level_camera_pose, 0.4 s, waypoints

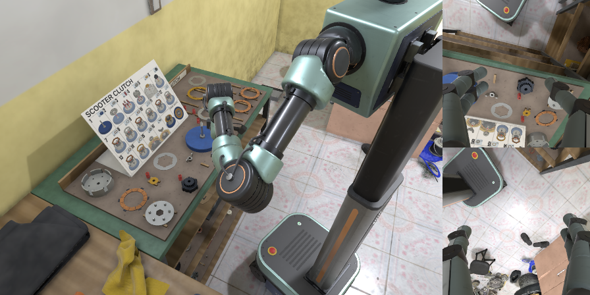R 443 782 1120, 0 100 0, -23 0 97, 126, tips 0 -75 146, 12 74 147, -12 74 147. L -11 743 714, 0 100 1, -29 1 -96, 82, tips 0 50 146, 12 -49 147, -12 -49 147. Base. Camera 940, -1 71 70, 100 1 0
R611696530500600500477500597126t500500500i500500500m500500500 L497686429500600501471501404082t500500500i500500500m500500500 B500500500

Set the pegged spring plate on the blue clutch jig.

L470704415500600501489501401082t500501500
